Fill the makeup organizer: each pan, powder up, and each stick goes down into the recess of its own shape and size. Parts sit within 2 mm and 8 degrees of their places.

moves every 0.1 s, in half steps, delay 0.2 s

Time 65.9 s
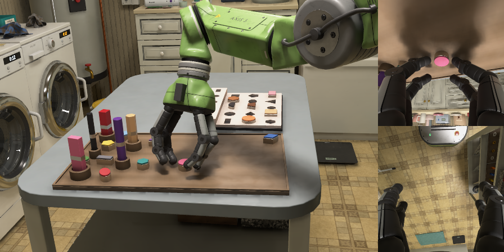C521 R640566445500600500406500533126t518426647i518574647m482574647r482426647e652523371 L492589443480590462589500454034t518525647i518475646m482475647r482525647e551526405

Lt500497500i500501500m500506500r500494500
Lt500500499i500499500m500505500r500494500
Lt500495498i500506498m500504498r500497498
Lt500493498i500511497m500506497r500494497
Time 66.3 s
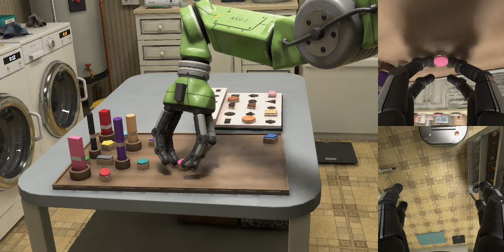C521 R640566445500600500406500533126t518426647i518574647m482574647r482426647e652523371 L492589443480590462589500454024t518519647i518479647m482482647r482519647e551526405

Lr500496498
L501488498
L503470502
L510452522500508500500i500509497
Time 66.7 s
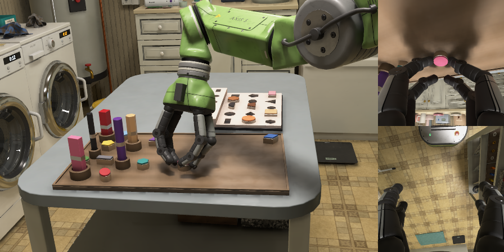C521 R640566445500600500406500533126t518426647i518574647m482574647r482426647e652523371 L492589443480590462589500454022t518518647i518480647m482488645r482513645e551526405

L520444549500516500500
L530448578500524500500e495484536
L538462600501532498500e495490551
L543480614501536498500
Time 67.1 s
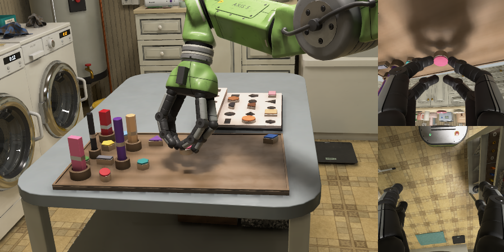C521 R640566445500600500406500533126t518426647i518574647m482574647r482426647e652523371 L494581448478590464586501449022t518518647i518480647m482489644r482512644e551523407

L545490620500538500500
L546498618500538500500
L546500618501538498500
L545504616503538499500
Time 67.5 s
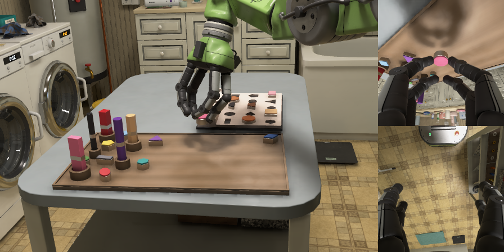C521 R640566445500600500406500533126t518426647i518574647m482574647r482426647e652523371 L502576471470590469571500429022t518518647i518480647m482489644r482512644e550521419

L543512614503538499500
L541520604503534499500
L534528588503530499500
L525532564504522500500
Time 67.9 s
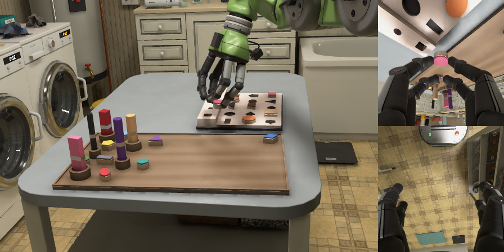C521 R640566445500600500406500533126t518426647i518574647m482574647r482426647e652523371 L511577496463590478550499413022t518518647i518481647m482489644r482512644e551519435

L516530540504514500500
L508522519503508499500
hold
hold
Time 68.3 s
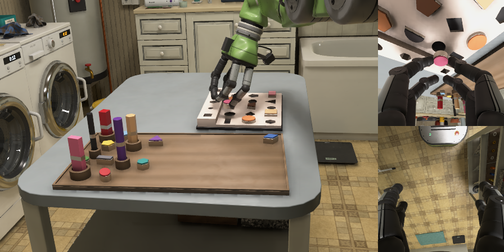C521 R640566445500600500406500533126t518426647i518574647m482574647r482426647e652523371 L517583511460590484535499406022t518518647i518481647m482489644r482512644e553518445

hold
hold
L504504498496500514500e510490511
L505510499492500525500
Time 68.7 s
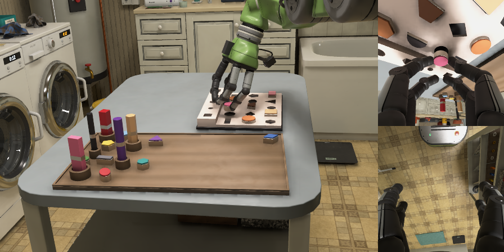C521 R640566445500600500406500533126t518426647i518574647m482574647r482426647e652523371 L517585512460591485534499406022t518518647i518481647m482489644r482512644e553519445

L507512500493500524500
L505508499496500514500
L505502499
L505500499
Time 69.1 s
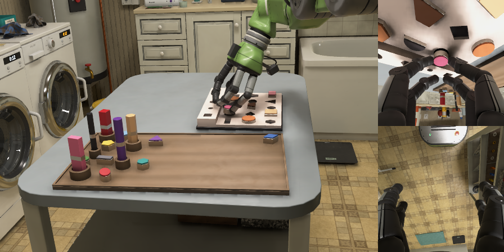C521 R640566445500600500406500533126t518426647i518574647m482574647r482426647e652523371 L517587512449584481534500406022t518518647i518481647m482489644r482512644e556517449

L502500497504502493500
L498500496506502485500
L494500494508500479500
L492500493508498479500
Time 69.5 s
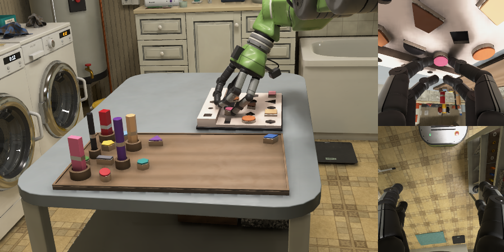C521 R640566445500600500406500533126t518426647i518574647m482574647r482426647e652523371 L518588512448584482533500406022t518518647i518481647m482489644r482512644e556518448

L496500495505500487500
hold
hold
L499500497
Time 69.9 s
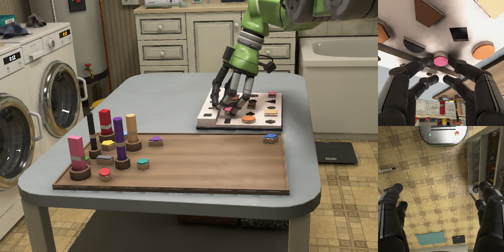C521 R640566445500600500406500533126t518426647i518574647m482574647r482426647e652523371 L517588512460590486533500406022t518518647i518481647m482489644r482512644e553518445

hold
L498500496
hold
hold
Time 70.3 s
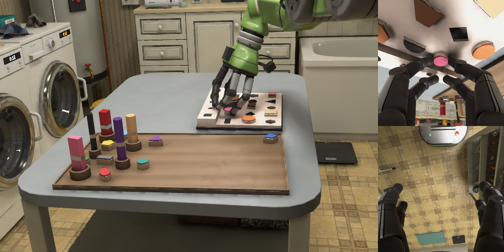C521 R640566445500600500406500533126t518426647i518574647m482574647r482426647e652523371 L517588512460591486533500406022t518518647i518481647m482489644r482512644e553518445

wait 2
Lt500497499i500504499
Lt499500500i500501500
Lt500501500i500499500m500499500r500501500
Lt500502500i500499500m500498500r500502500
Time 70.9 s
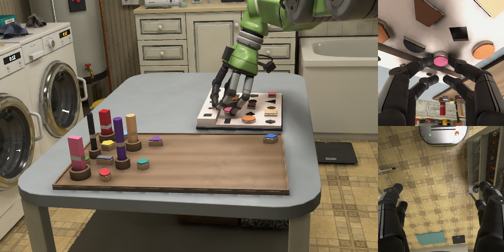C521 R640566445500600500406500533126t518426647i518574647m482574647r482426647e652523371 L517588512460591486533500406022t519518647i518480647m482489644r482512644e553518445

Lt500502500i500498500m500497500r500503500
Lt500503500i500497500m500496500r500504500
Lt500505500i500494500m500492501r500507501
Lt500505500i500494500m500492502r500508502
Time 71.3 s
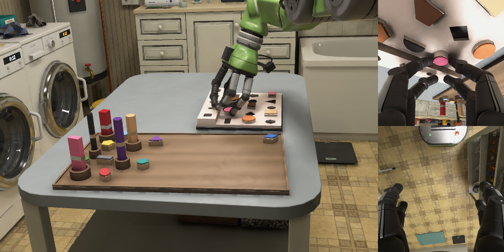C521 R640566445500600500406500533126t518426647i518574647m482574647r482426647e652523371 L516588512460591486533500406025t518520647i518479647m482487644r482513644e553518445

Lt500505500i500494500m500493502
Lr500504501
hold
Lt501500500i500500501m500498500r500502500
